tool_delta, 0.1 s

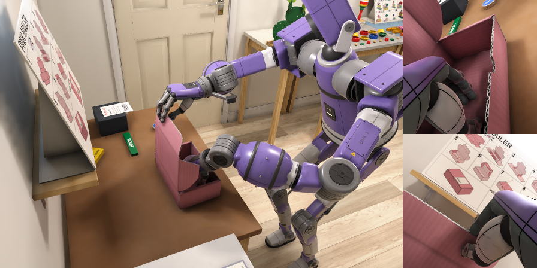R -96 501 760, -58 77 -28, -69 -64 -34, 0, tips 13 39 124, 19 51 125, 4 51 124, -10 41 61. L -6 721 723, -1 100 1, 82 2 -58, 29, tips 15 -28 123, 23 -71 125, 6 -72 125, -10 -41 65. Base. Camera 1538, 1 59 81, 100 -2 0

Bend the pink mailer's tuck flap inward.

R498487502480500500500t507533484i500483492m500484491r500500498 L501504512498500500506t500506502i501500500m500500500r500500500 B500500500
